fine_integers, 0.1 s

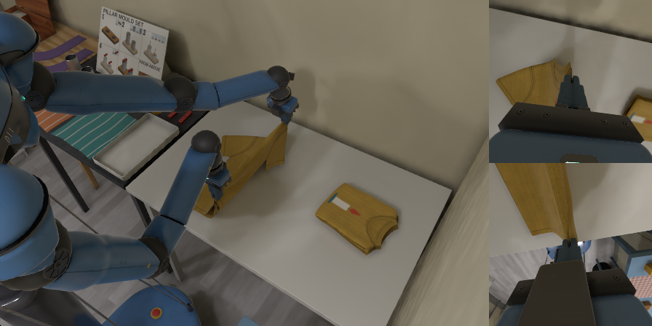R 429 121 153, 2 1 -100, 55 -84 0, 3. L 757 335 156, 21 14 -97, 54 -84 0, 4. Base. Camera 307 -615 1129, 19 63 -75, 93 -35 -6
42880,12146,15275,-30101,-8960,-279,349,75653,33523,15584,-29156,-8611,-3814,364,0,0,0

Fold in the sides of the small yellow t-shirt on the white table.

42907,12155,17141,-30102,-8955,-283,60,75680,33532,17438,-29162,-8607,-3814,0,17,13,2
